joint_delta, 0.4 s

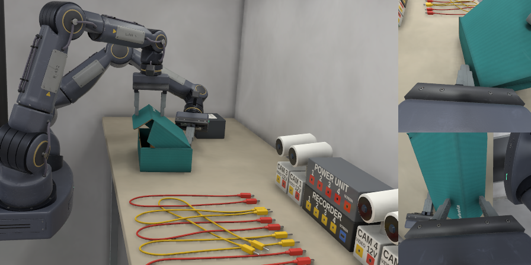R joints -61 36 -29 78 1 81 -51, 412 47 147, 0 0 -100, -100 7 0, 69. L joints -2 51 -3 67 36 82 63, 545 53 42, -25 -79 -56, -95 30 0, 0. Torso joints 403. Base. Camera 234 -1405 466, 22 94 -25, 97 -21 7

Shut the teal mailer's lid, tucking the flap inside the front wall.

R461480485564456410529485 L500500500500500500500501 B500500500
